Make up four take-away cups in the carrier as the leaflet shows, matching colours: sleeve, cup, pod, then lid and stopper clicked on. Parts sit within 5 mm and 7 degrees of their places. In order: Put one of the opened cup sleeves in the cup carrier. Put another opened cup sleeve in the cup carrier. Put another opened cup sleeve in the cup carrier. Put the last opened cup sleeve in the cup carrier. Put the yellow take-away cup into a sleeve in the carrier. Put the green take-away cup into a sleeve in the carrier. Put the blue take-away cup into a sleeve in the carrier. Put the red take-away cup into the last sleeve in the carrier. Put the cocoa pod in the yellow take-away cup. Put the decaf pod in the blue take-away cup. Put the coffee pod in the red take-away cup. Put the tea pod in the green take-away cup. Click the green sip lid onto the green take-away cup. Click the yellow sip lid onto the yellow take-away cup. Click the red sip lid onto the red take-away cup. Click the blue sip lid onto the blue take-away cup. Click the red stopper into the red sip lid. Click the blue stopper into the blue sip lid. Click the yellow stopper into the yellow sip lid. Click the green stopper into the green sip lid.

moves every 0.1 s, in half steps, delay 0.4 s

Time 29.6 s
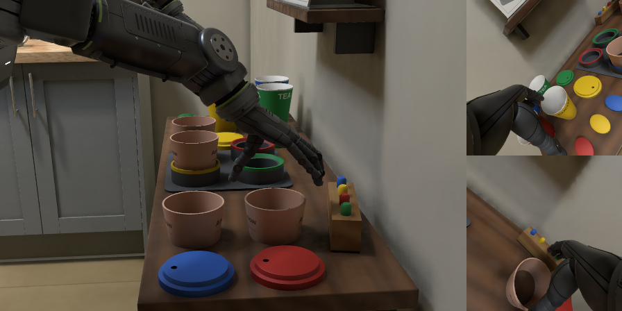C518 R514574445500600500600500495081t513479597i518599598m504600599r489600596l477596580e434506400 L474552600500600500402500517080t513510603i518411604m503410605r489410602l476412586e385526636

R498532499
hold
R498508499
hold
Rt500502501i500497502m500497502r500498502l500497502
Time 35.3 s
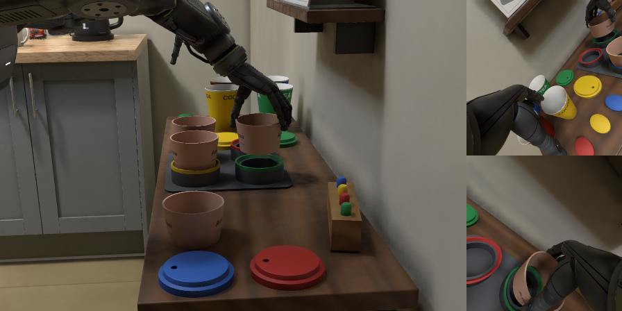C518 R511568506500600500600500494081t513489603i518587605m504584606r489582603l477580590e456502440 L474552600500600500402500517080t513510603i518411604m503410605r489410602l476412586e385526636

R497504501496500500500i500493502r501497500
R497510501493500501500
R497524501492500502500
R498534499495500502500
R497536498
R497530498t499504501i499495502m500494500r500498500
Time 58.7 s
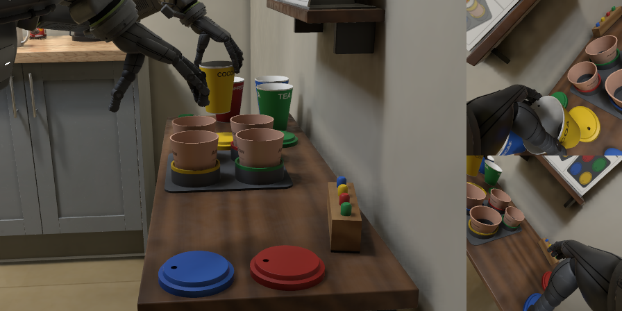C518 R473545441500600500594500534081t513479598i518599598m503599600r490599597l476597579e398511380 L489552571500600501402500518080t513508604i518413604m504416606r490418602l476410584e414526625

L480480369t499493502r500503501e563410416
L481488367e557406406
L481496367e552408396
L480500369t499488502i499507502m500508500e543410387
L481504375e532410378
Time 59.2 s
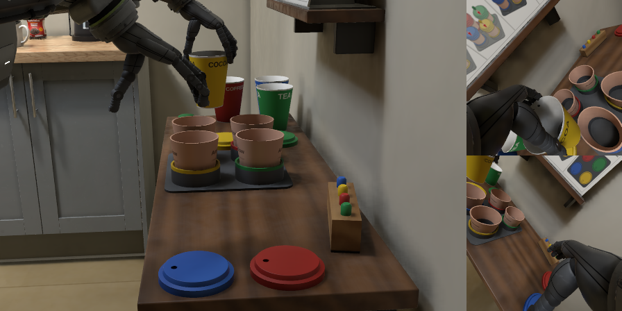C518 R473545441500600500594500534081t513479598i518599598m503599600r490599597l476597579e398511380 L485542542500600500402500519080t513508604i518413604m504416606r490418602l476410584e429509614

L481508386e520418383
L486510412e513444404
L488508436
L492506466
hold
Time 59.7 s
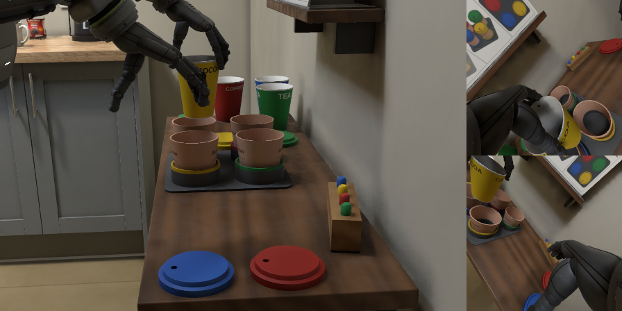C518 R473545441500600500594500534081t513479598i518599598m503599600r490599597l476597579e398511380 L482542513500600500402500519079t513508604i518414605m503417606r490418603l476410584e439490591

hold
L497498501
Lt501490502i500504501r499502500
hold
L497506501501500498500
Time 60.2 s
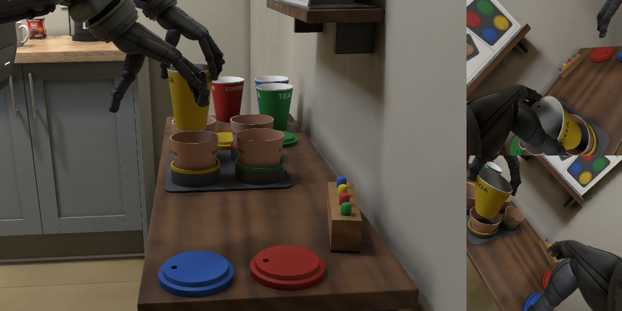C518 R473545441500600500594500534081t513479598i518599598m503599600r490599597l476597579e398511380 L480544500500600500402500519077t512507604i517415605m503418606r490419603l476410584e441483578

L498518499502500497500
L499538497
L499562497505500496500
L499578497
L498584499t499490502r501503500e519540479
L497578501
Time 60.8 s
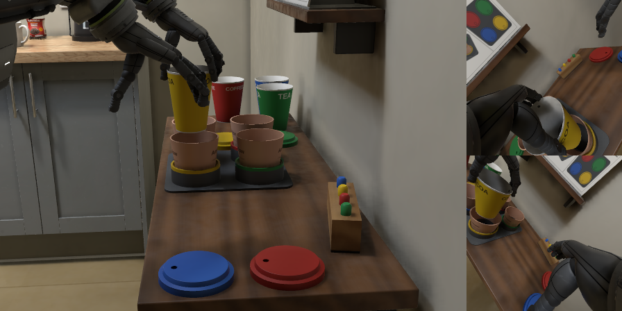C518 R473545441500600500594500534081t513479598i518599598m503599600r490599597l476597579e398511380 L480544499501600500402501519077t513507604i517415605m503418606r489419603l476410584e441483577

L496568503
L498554503
L498542503
L497528501t499495501i500502500m500503500r500501500
L497514501t500501500i500501500m500500501r499500500
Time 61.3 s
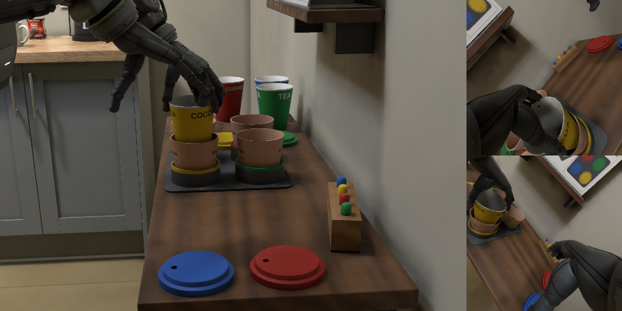C518 R473545441500600500594500534081t513479598i518599598m503599600r490599597l476597579e398511380 L480560499502600502402502519077t513507604i518415605m503418606r489420603l476410584e445490573

Li500499500m500499500r500499500l500499499
Lt500501500i500498500m500498500r500498500l500498499
Lt501500500i500498500m500498500r501497500l500497498
Lt501501500i500498500m500497500r500497500l500497498
Lt501505497i500494496m500491497r500489498l500493494
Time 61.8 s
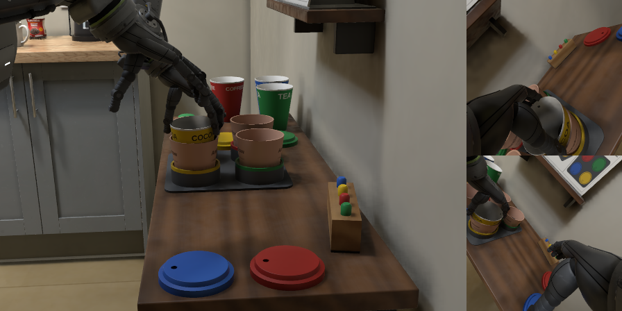C518 R473545441500600500594500534081t513479598i518599598m503599600r490599597l476597579e398511380 L480568499503600502402502519079t513508604i518415605m503418606r489419603l476410584e447496572

Lt499511494i500488492m500486494r500486495l499490491
Lt498511493i500487491r500488495
Lt498507495i500492493r500492496l499496497
Lt499501499i500499499l500501501
Lt501498501i500502502r500498499l501503503
Lt501497502i500503503l501503503
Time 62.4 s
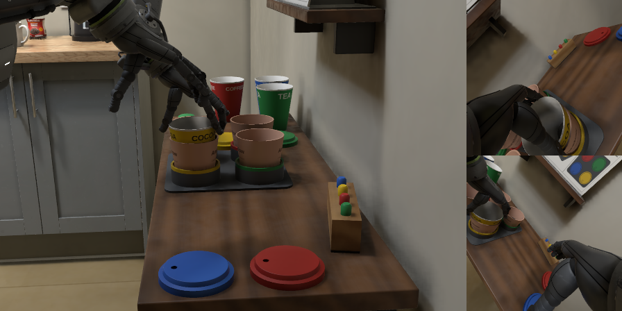C518 R473545441500600500594500534081t513479598i518599598m503599600r490599597l476597579e398511380 L480569499502600502402502519080t513517600i518406602m503408603r489408601l476402578e447496573

Lt501498501l500502502
Ll500501501
Ll500501501
hold
hold
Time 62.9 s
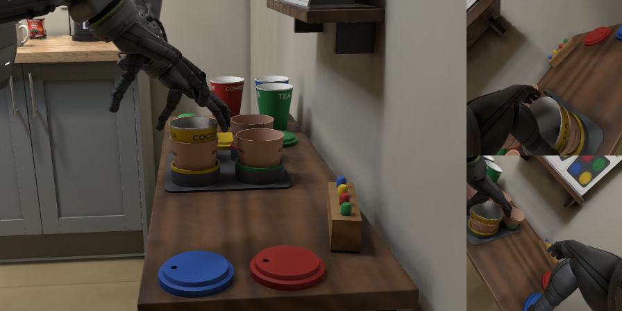C518 R473545441500600500594500534081t513479598i518599598m503599600r490599597l476597579e398511380 L480569499502600502402502519080t512521597i518400598m503401600r489401597l476402578e447496572

L499486502
L500472504
L503456515e489472515
L510448531e483466530
L524452559e479472554
L538464588e473484577
L548478614499498502500e469496592
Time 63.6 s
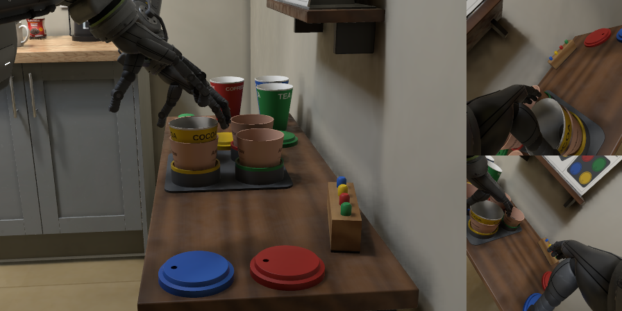C518 R473545441500600500594500534081t513479598i518599598m503599600r490599597l476597579e398511380 L480566499502600502402502519080t513520598i518401599m503401600r489400597l476403579e447495573

L555488627e464506597
L556496633e460512595
L555500634e458514587
L557502635500500500500e459516578
L557502635e459516569
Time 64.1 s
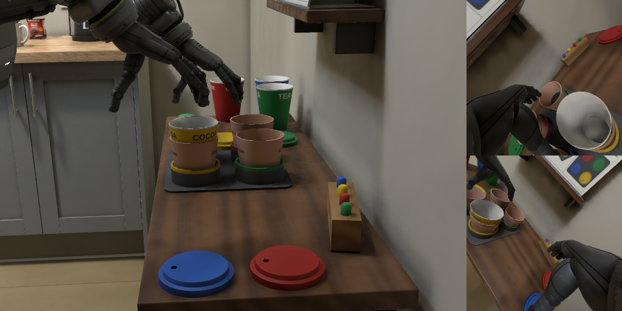C518 R473545441500600500594500534081t513479598i518599598m503599600r490599597l476597579e398511380 L487558514502600502402502519080t513520598i518401599m503401600r489400597l476403579e442490585

L558502634e461518561
L558504634499498502500e467522550
L557504635e472524542
L557506635e475526536
L557504635e483526527
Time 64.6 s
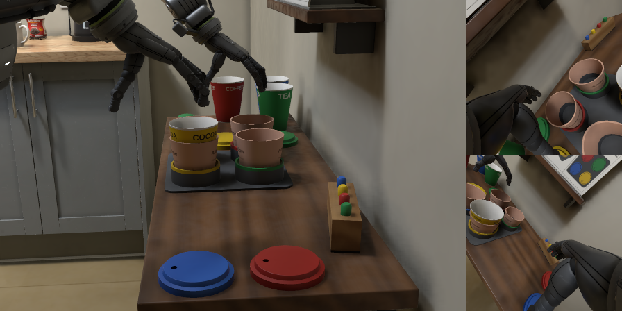C518 R473545441500600500594500534081t513479598i518599598m503599600r490599597l476597579e398511380 L500559542501600501402501519080t513520598i518401599m503401600r489400597l476403579e433493603

L556504633e492530518
L555504627e499532511
L551504618500500500500e505534503
L540504596e508530498
L529504571e510524494
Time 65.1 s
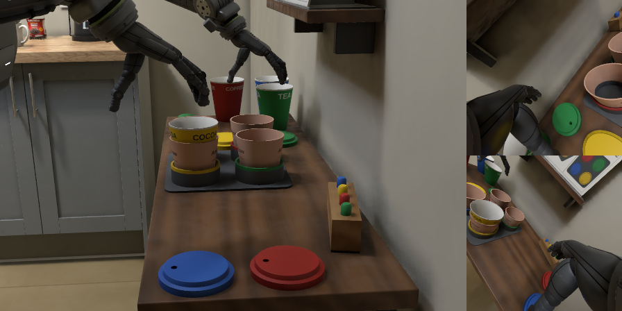C518 R473544441500600500594500534081t513479598i518599598m503599600r490599597l476597579e398511380 L513560571500600500402500518080t513520598i518401599m503401600r489400597l476403579e427498613

L516502541
hold
L500498504
hold
hold
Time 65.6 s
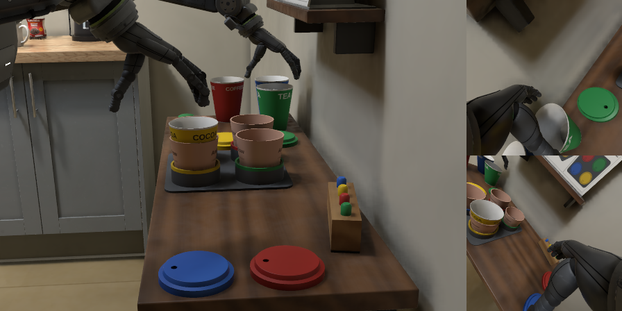C518 R473545441500600500594500534081t513479598i518599598m503599600r490599597l476597579e398511380 L522561592500600500402500518080t513520598i518401599m503401600r489400597l476403579e428504614

L498510499
L500520500
L501534498498500499500
L500538500
L498538499
L497530501
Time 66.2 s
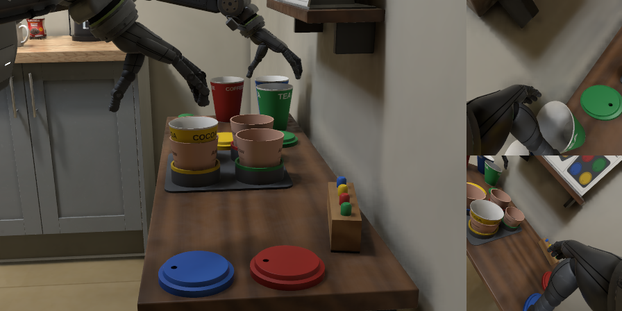C518 R473545441500600500594500534081t513479598i518599598m503599600r490599597l476597579e398511380 L523562593500600500402500518080t513520598i518401599m503401600r489400597l476403579e428505614

hold
hold
L497500498
Lt500498501i500504502m500503502r500503502l500503502
Lt500496502i500506503m500505503r500506503l500505504
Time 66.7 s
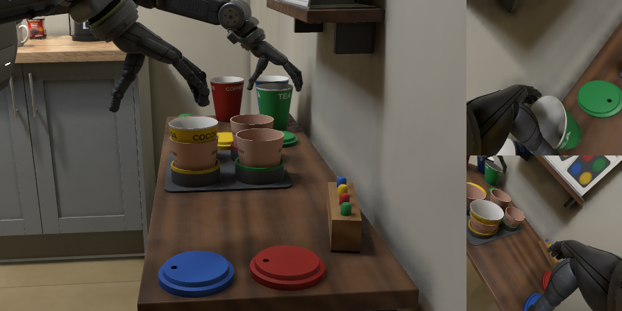C518 R473545441500600500594500534081t513479598i518599598m503599600r490599597l476597579e398511380 L523569593500600500402500518080t513520598i518401599m503401600r489400597l476403579e429509613

Li500506503m500505503
Lt500497502i500504503m500505503r500505503l500505504
Li500503502m500505502r500504502l500504503
Lt500498501i500505502m500505502r500504502l500506504
Lt500497501i500506502m500505501r500505501l500505503
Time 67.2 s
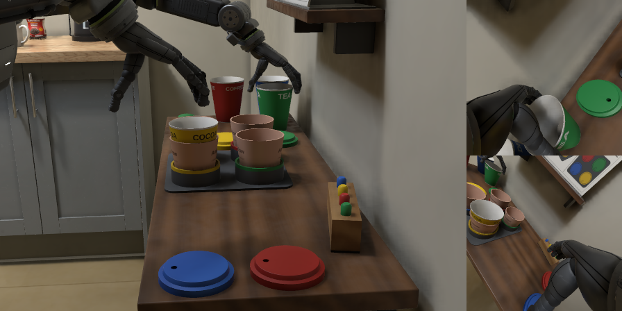C518 R473545441500600500594500534081t513479598i518599598m503599600r490599597l476597579e398511380 L523570593500600500402500518080t512518599i518406601m503404602r489404599l476407582e429509613

Lt500495503m500504501r500504501
Lm500506500r500506501l500503502
Lt500501500i500497499m500505500r500506500l500503501
Lm500505500l500503502
Lt500495502i500499500m500500501r500502500l500501500
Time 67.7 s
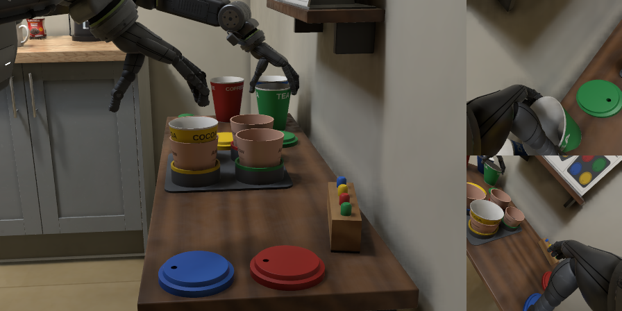C518 R473545441500600500594500534081t513479598i518599598m503599600r490599597l476597579e398511380 L523570593500600500402500518080t512514601i518412604m503412605r490411602l476414587e429509613

Lt500488504i500502501m500500501
Lt500484504i500506501m500501500l500498499
L497500501i500506502m500504500r500503500
Lt500488503i500506502m500505500
Lm500506500r500504501
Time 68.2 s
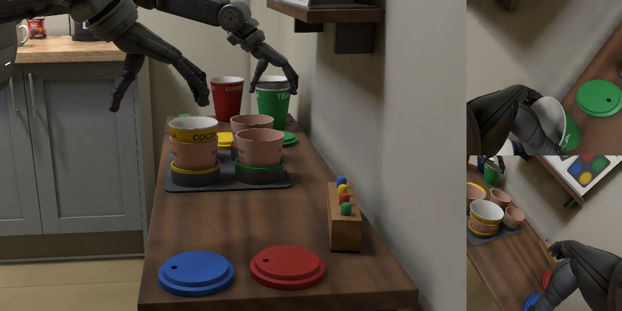C518 R473545441500600500594500534081t513479598i518599598m503599600r490599597l476597579e398511380 L523570593500600500402500518080t512514602i518409604m503415605r490417602l476419589e429509613

Lt499491502r500504501
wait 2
L497488501
L497476498
L490456485
L482444467e492462502
L470436439
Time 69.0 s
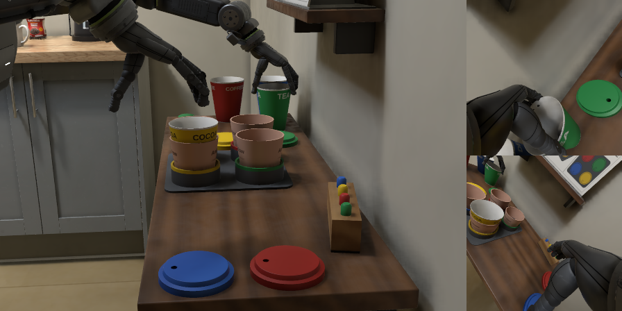C518 R473545441500600500594500534081t513479598i518599598m503599600r490599597l476597579e398511380 L523570593500600500402500518080t513509604i518412604m503416605r489418602l476417588e429509613

L461434418
L453436400500500500500t498493502m501504501r501503500
L449438391
L447442385e502448480
L447446383
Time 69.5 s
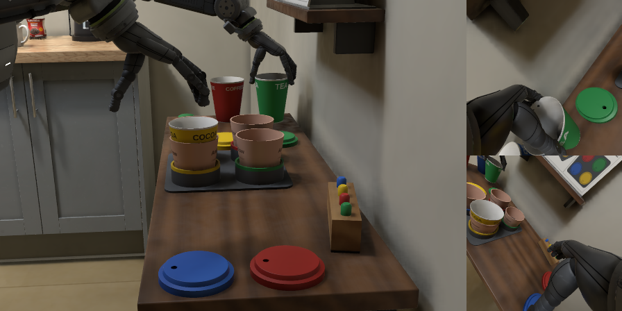C518 R473545441500600500594500534081t513479598i518599598m503599600r490599597l476597579e398511380 L521561588501600500402501518080t512508604i518412605m503416605r489418602l476417588e427503614

L450450380
L455454376t501491502m500503500r500502500
L464464372e532464442
L475474369e541464427
L489486365t500488503i499508502m500508500r500504501l500503501e547470412
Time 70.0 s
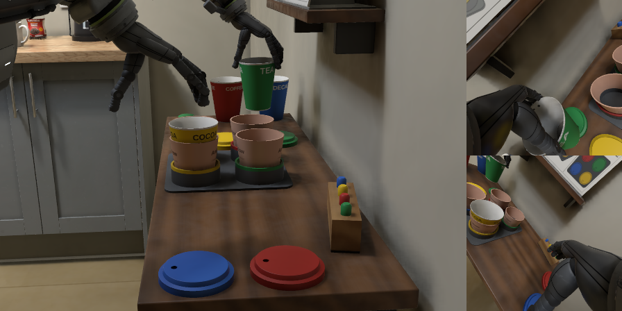C518 R473544441500600500594500534081t513479598i518599598m503599600r490599597l476597579e398511380 L512550568501600500402501518080t511510603i518412605m504417606r490418602l476417588e426493612

L499492364l500504502
L508496364
L511500366
L517504372i500504501r501502500e544508389
L520508383e538512393
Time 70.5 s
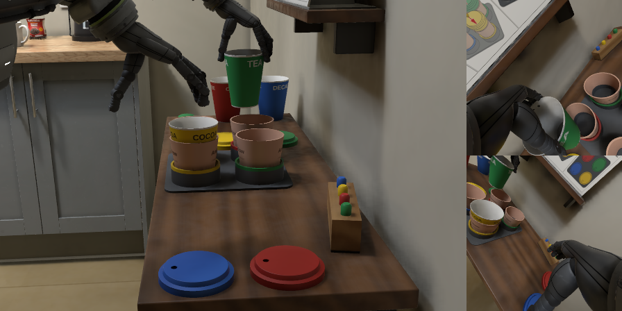C518 R473545441500600500594500534081t513479598i518599598m503599600r490599597l476597579e398511380 L504542539501600500402500518080t512509604i518413605m503417606r490418602l476417588e432484600

L520508408
L516510435
L510506466
hold
L501500498
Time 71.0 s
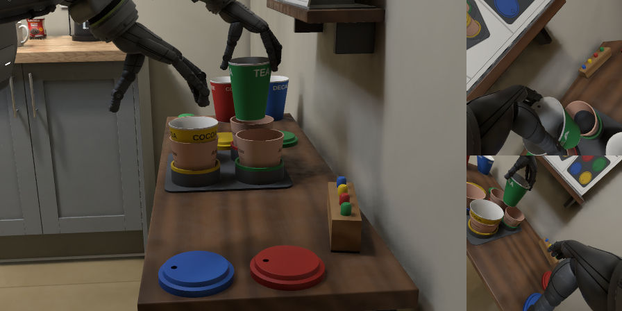C518 R473545441500600500594500534081t513479598i518599598m503599600r490599597l476597579e398511380 L507542511500600500402500518080t513509604i517415605m503418606r490419603l476421590e442484577

hold
hold
hold
hold
Lt498488503r500502500
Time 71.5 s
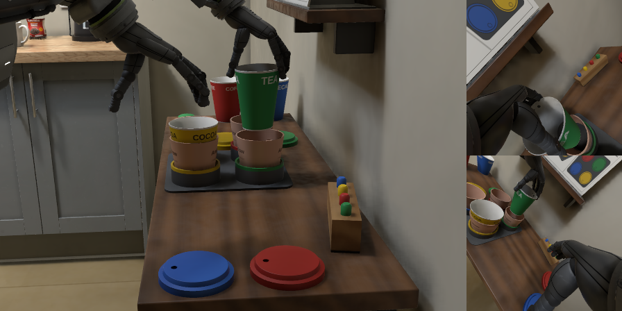C518 R473545441500600500594500534081t513479598i518599598m503599600r490599597l476597579e398511380 L510544502500600500402500518080t513509604i518415605m503418606r490419603l476421590e444486569

L497498505
hold
hold
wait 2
L498510499t500489503r500503500
L498526499502500501500
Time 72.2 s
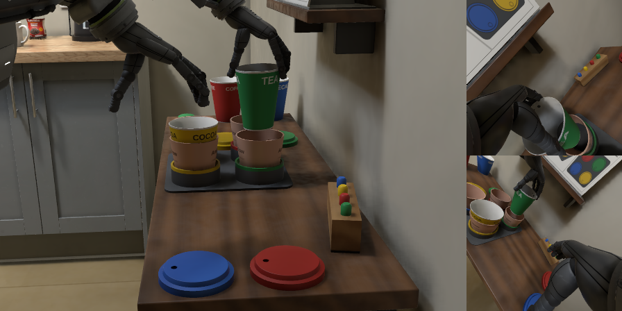C518 R473545441500600500594500534081t513479598i518599598m503599600r490599597l476597579e398511380 L510544502500600500402500518080t512509604i518415605m503418606r490419602l476421590e444487569

L501550498
L501570498502500501500
L500580500e514540487
L497582501e512536486
L497572501r500504501
L497562501
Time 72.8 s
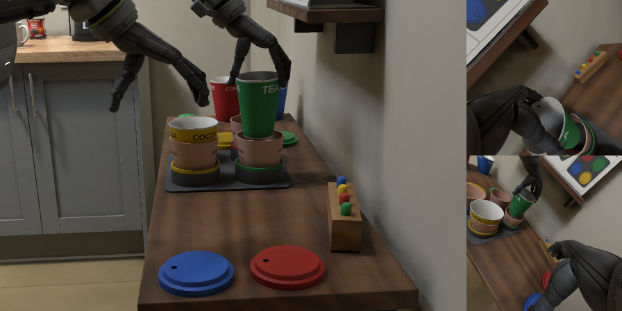C518 R473545441500600500594500534081t513479598i518599598m503599600r490599597l476597579e398511380 L510549502500600501402500518080t512509604i518415605m503418606r490419602l476421590e445488568

L499546502
L496534503t500491502i500503501m500505500r500502500
L496518503t500497501i500501500m500502500r500501500
L496508503t500501500i500499500m500499500r500499500
Lt500501500i500499500m500498500r500498500l500499499
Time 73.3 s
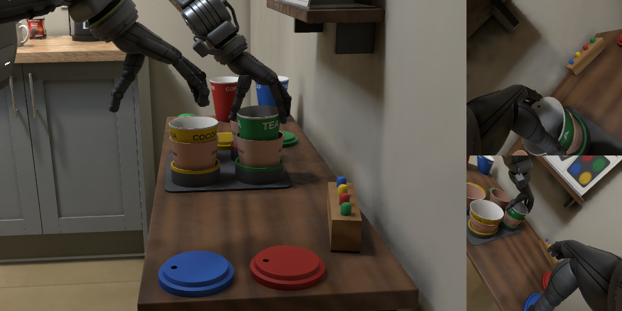C518 R473545441500600500594500534081t513479598i518599598m503599600r490599597l476597579e398511380 L510565501500600501402499518080t512509604i518415605m503418606r489420603l476421590e448496566

Lt500501500i500498500m500498500r500498500l500498499
Lt500501499i500499500m500497500r500497500l500497499
Lt500505497i500496497m500493499r500493500l500494497
Lt500510494i500488493m500486495r500486495l499484490
Lt497510494i500489493m500487494l500486491
Lt500504497i500493496r500490495
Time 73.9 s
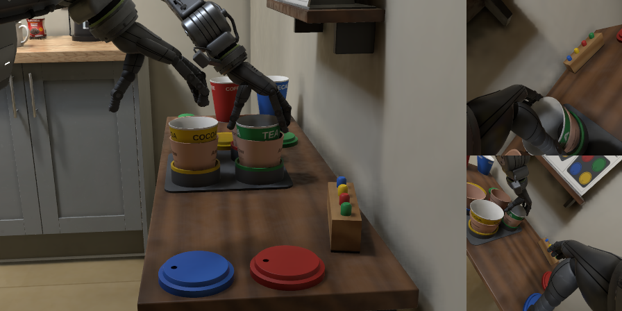C518 R473545441500600500594500534081t513479598i518599598m503599600r490599597l476597579e398511380 L510568501500600501402500518080t512512603i518411604m503416606r489418603l477421590e448498566

Lt501500500l500495496
hold
Lt502499501
Lt501500500
Lt500500499
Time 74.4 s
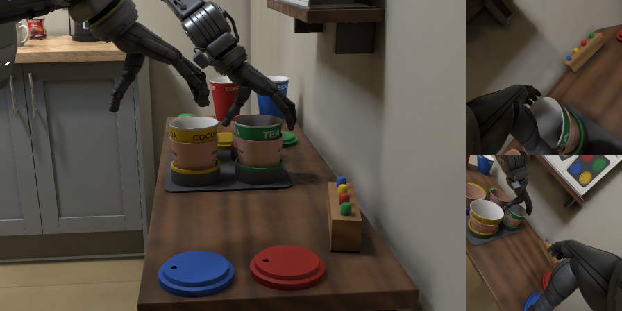C518 R473545441500600500594500534081t513479598i518599598m503599600r490599597l476597579e398511380 L510568501500600501402500518080t511522597i518401598m503401600r489402598l476405581e448498566

Lt499500500
hold
L497492501
L497480501
L498466508
L499454518500498500500
L501450542500494500500e488470530
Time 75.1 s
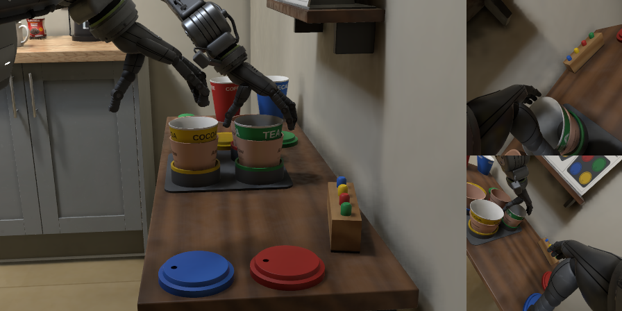C518 R473545441500600500594500534081t513479598i518599598m503599600r490599597l476597579e398511380 L510568501500600501402500518080t512520598i518401598m503401600r489401597l476403579e448498566

L503456573500492500500e484468548
L505470601500488500500e480474569
L506482623500486500500e476484583
L507490635500484500500e473492588
L507496639499482502500e470496586
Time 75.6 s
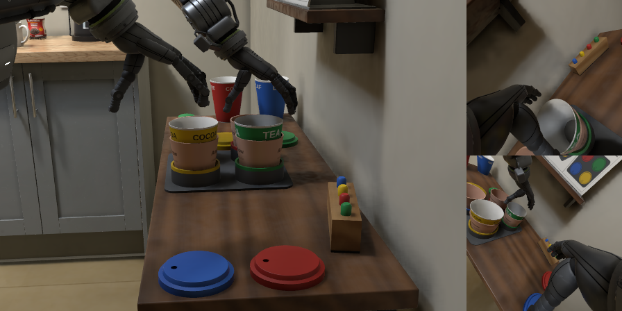C518 R473545441500600500594500534081t513479598i518599598m503599600r490599597l476597579e398511380 L511561505500600501401500516080t512520598i518401598m503401600r489401597l476403579e447495568

L508498640500482500500e468500581
L509500638500482500500e467504575
L509502638500480500500e467508571
L511502639500480500500e465510565
L510502641500480500500e468514560
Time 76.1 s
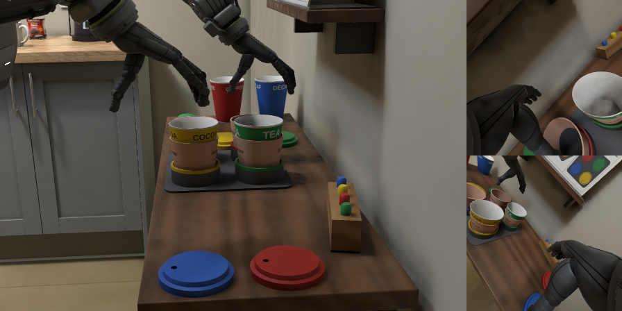C518 R473545441500600500594500534081t513479598i518599598m503599600r490599597l476597579e398511380 L513558531500600500400500505080t512520598i518401598m503401600r489401597l476403579e442491586

L511504639502480501500e467514555
L512502638500480500500
L514504639500480500500e470530550
L514504639501480498500e472536546
L514506639501480498500e477534537
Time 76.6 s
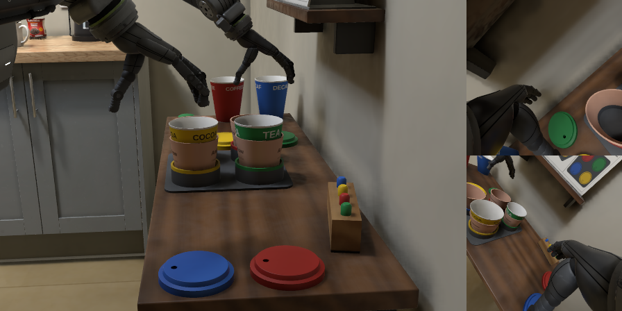C518 R473545441500600500594500534081t513479598i518599598m503599600r490599597l476597579e398511380 L516558560500600500400500491080t512520598i518401598m503401600r489401597l476403579e434492601

L514504639501482498500e484528528
L516506638500484500500e487522518
L517504633501486498500
L518506627503488499500
L516502610501490498500
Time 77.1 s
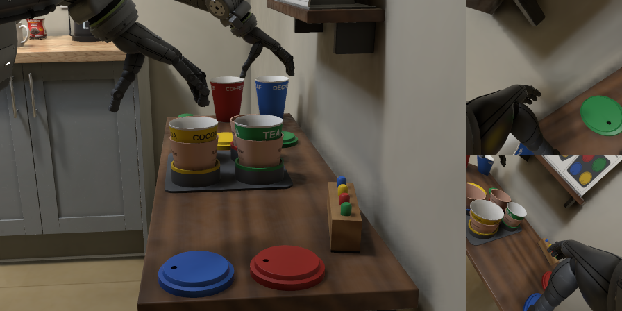C518 R473545441500600500594500534081t513479598i518599598m503599600r490599597l476597579e398511380 L519560590500600500403500477080t512520598i518401598m503401600r489401597l476403579e428498612

L512502585501492498500
L508500555
L503500527
hold
hold
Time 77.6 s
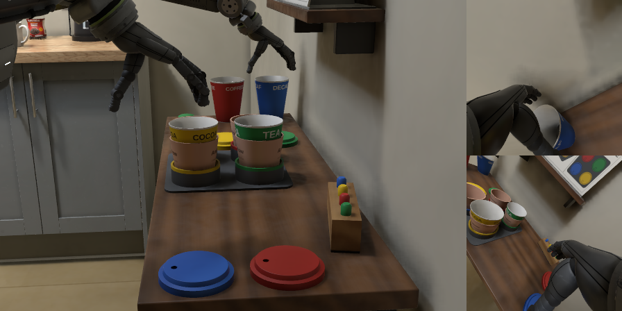C518 R473545441500600500594500534081t513479598i518599598m503599600r490599597l476597579e398511380 L523561616500600500405500468080t512520598i518401598m503401600r489401597l476403579e426503615

hold
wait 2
L497498496
hold
L497498496
hold
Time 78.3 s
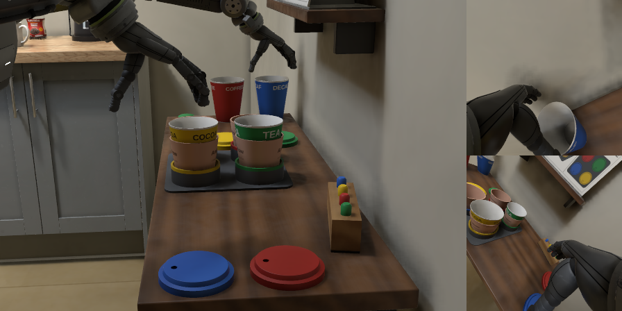C518 R473545441500600500594500534081t513479598i518599598m503599600r490599597l476597579e398511380 L524561621501600500406501467080t512520598i518401598m503401600r489401597l476403579e427505615

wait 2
L497510501499500502500
L496522500
L496534500
L497540501
L497538501
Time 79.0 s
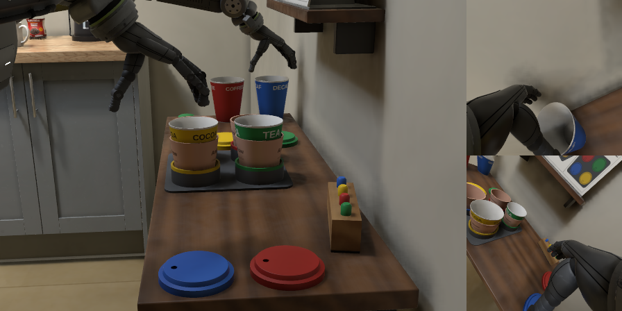C518 R473545441500600500594500534081t513479598i518599598m503599600r490599597l476597579e398511380 L524561621501600500406501467080t512520598i518401598m503401600r489401597l476403579e427505615

L497530501
L497518501
hold
hold
Lt500498502i500502502m500503502r500503502l500503502
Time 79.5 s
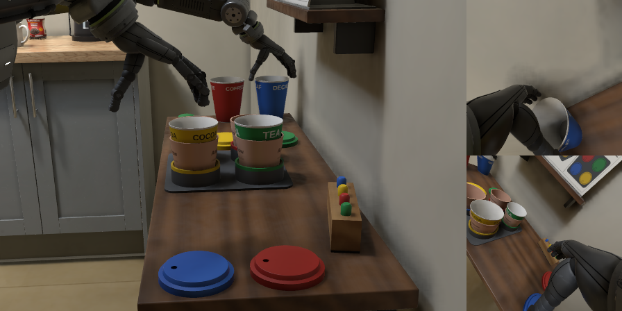C518 R473545441500600500594500534081t513479598i518599598m503599600r490599597l476597579e398511380 L524567621500600500406500467080t512520598i518401598m503401600r489401597l476403579e428508614

Lt500495502i500504503m500505503r500505503l500505504
Li500505503r500505503
Lt500494503i500507504m500505503r500506503l500505504
Lt500499501i500507504m500505503r500505503l500505503
Li500506503m500505502r500505502l500504503
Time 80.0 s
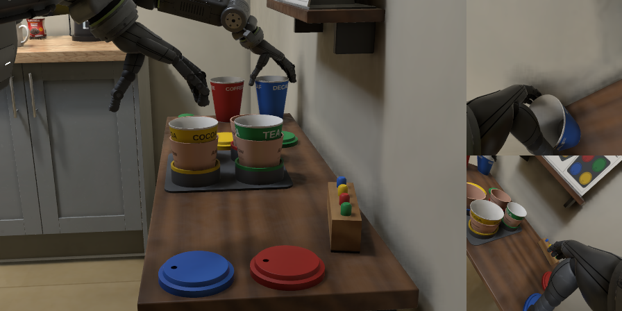C518 R473545441500600500594500534081t513479598i518599598m503599600r490599597l476597579e398511380 L524570621500600500406500467080t512520598i518401598m503401600r489401597l476403579e428509614

Lt500499501i500502501m500505502r500505501l500504502
Lm500505501r500505500
Lm500505500r500505500l500502501
Lm500504500r500504500
Lm500504500r500505500l500499500
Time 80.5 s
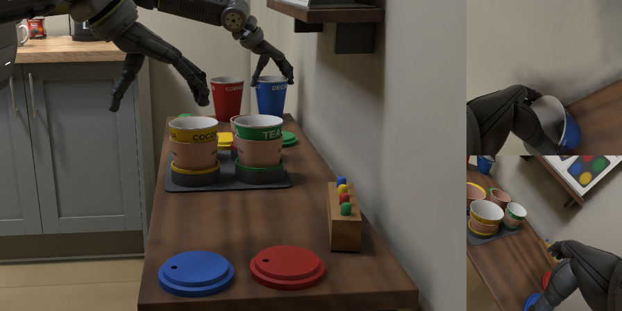C518 R473545441500600500594500534081t513479598i518599598m503599600r490599597l476597579e398511380 L524570621500600500406500467080t512515601i518409603m503409605r489410602l476412585e428509614

Lm500505500r500505500
Lt501497501i500502501m501500500r500501500l501501501
Lt500491503i500505502m501500500l501505503
Lt500486504i500507502m500501500
Lt499484504i500508502m500504500r500501500
Lt500486504r500502500
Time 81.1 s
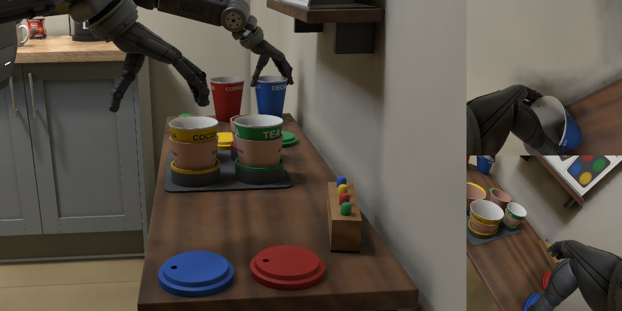C518 R473545441500600500594500534081t513479598i518599598m503599600r490599597l476597579e398511380 L524570621500600500406500467080t512516601i518409603m503417605r489419602l476413586e428509614

Li500505502m500505500r500503500
hold
hold
hold
L498488499
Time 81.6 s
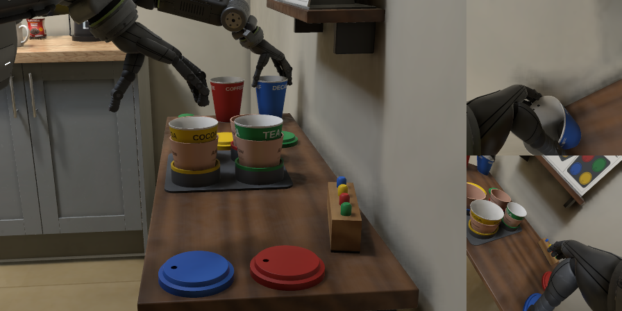C518 R473545441500600500594500534081t513479598i518599598m503599600r490599597l476597579e398511380 L524570621500600500406500467080t512511603i518413604m503416605r489418602l477418589e428509614

L496474495
L488456480t499490503i499506502e493468505
L479446460
L463444431
L452446406
L444452388
